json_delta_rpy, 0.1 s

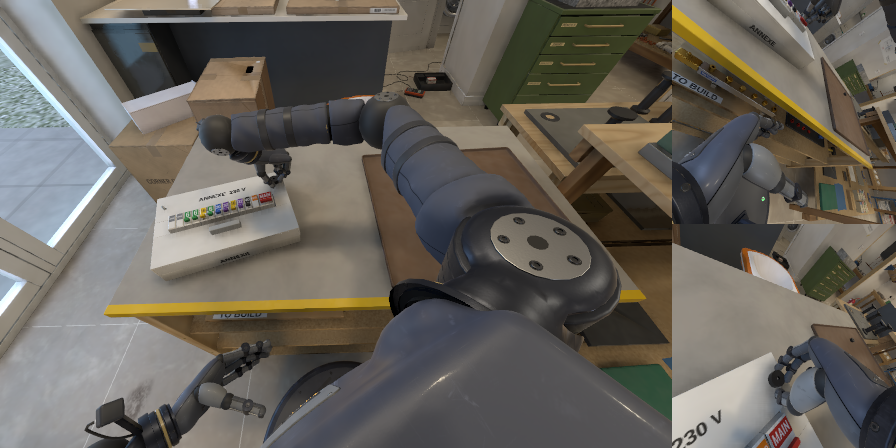R 591 -279 76, -1 -1 -100, 16 -99 1, 17, tips 9 27 123, 26 64 126, 6 53 121, -10 43 56, -22 42 51. L 235 9 24, -60 -78 -18, -77 49 42, 96, tips 15 12 123, 21 -106 124, 4 -106 125, -13 -107 122, -28 -104 102. Base. Head -43 53. Camera 102 -51 544, 45 -41 -79, -68 -73 0

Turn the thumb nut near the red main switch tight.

{"right": {"position": {"x": 0.6, "y": 0.0, "z": -0.4}, "grip": 0.44, "thumb": {"thumb_x": 0.9, "thumb_y": 1.4, "thumb_z": 0.5}, "index": {"index_x": -1.0, "index_y": -0.8, "index_z": 0.0}, "middle": {"middle_x": 0.0, "middle_y": 5.3, "middle_z": 0.3}, "ring": {"ring_x": 0.0, "ring_y": -1.0, "ring_z": 2.4}, "little": {"little_x": 0.5, "little_y": -0.3, "little_z": 0.9}}, "base": {"forward": 0.1, "left": 0.0, "turn_left": 0.0}}
